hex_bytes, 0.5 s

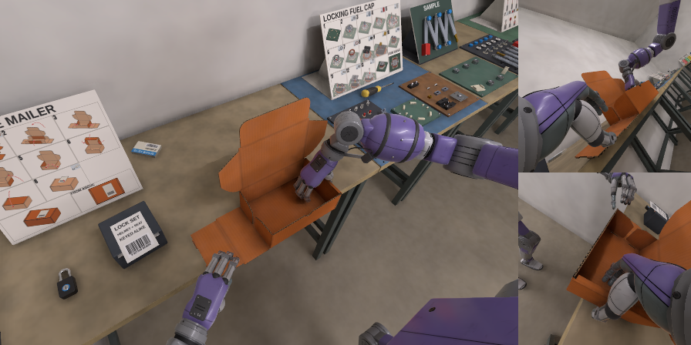R 195 674 492, 19 98 11, -84 22 -49, 56, tips 15 11 125, 21 83 126, 4 82 125, -13 83 122. L -46 657 241, 29 58 76, -21 82 -54, 45, tips 15 -17 124, 21 -77 126, 4 -77 125, -12 -78 122. Base. Camera 1520, 3 77 64, 100 -3 0

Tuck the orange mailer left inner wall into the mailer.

8057FB8008008008005D28007F87EE7FF7F38068008008008008008006C07588BD8878B388186680080080080080080080080E7FF800800800800800800
